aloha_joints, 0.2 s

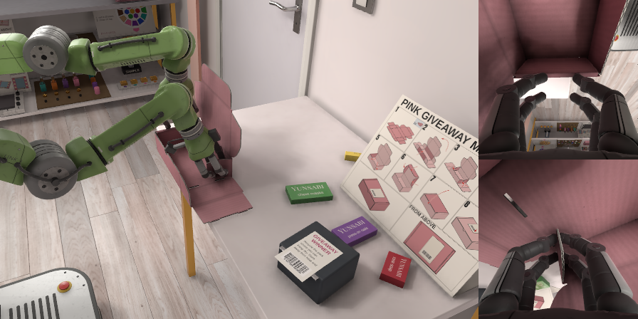R joints -12 6 27 75 141 102 95, 614 -120 763, 42 -5 -91, 41 90 14, 0, tips 18 -6 143, 18 6 145, -18 7 146, -18 -5 145. L joints -18 15 66 17 33 -126 58, 573 91 824, 0 22 -98, -100 5 1, 38, tips 18 30 146, 18 -24 146, -18 -28 147, -18 28 147. Torso joints 632. Base. Camera 254 -938 1434, 37 73 -58, 89 -45 2
[-0.313, 0.255, 1.152, 0.296, 0.572, -2.208, 1.008, 0.30, 0.018, 0.030, 0.146, 0.018, -0.024, 0.146, -0.018, -0.028, 0.147, -0.018, 0.028, 0.147, -0.205, 0.109, 0.466, 1.312, 2.456, 1.782, 1.666, 0.00, 0.018, -0.006, 0.143, 0.018, 0.006, 0.145, -0.018, 0.007, 0.146, -0.018, -0.005, 0.145, 0.632, 0.000, 0.000, 0.000]

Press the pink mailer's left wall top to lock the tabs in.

[-0.324, 0.238, 1.187, 0.312, 0.582, -2.233, 0.935, 0.46, 0.019, 0.035, 0.147, 0.018, -0.039, 0.147, -0.018, -0.034, 0.146, -0.018, 0.034, 0.146, -0.206, 0.111, 0.447, 1.299, 2.467, 1.755, 1.683, 0.00, 0.019, 0.013, 0.133, 0.018, -0.026, 0.123, -0.018, -0.030, 0.121, -0.018, 0.028, 0.123, 0.630, 0.000, 0.000, 0.000]
